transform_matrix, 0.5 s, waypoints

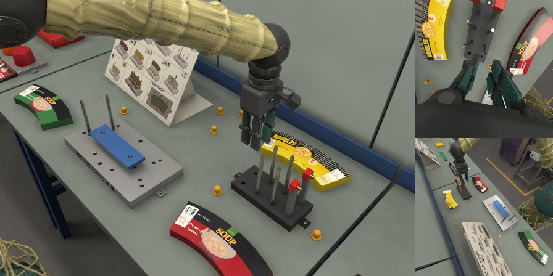R 810 -433 209, -1 0 -100, -98 -18 1, 26. Base. Camera 341 -927 784, 42 63 -65, 83 -55 1
matrix: 0.180 -0.984 -0.007 0.810 -0.984 -0.180 0.000 -0.433 -0.002 0.007 -1.000 0.209; gripper: 0.026
base: 0.000 0.000 0.000

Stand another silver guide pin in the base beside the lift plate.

matrix: 0.181 -0.984 -0.001 0.814 -0.984 -0.181 0.005 -0.441 -0.005 0.000 -1.000 0.141
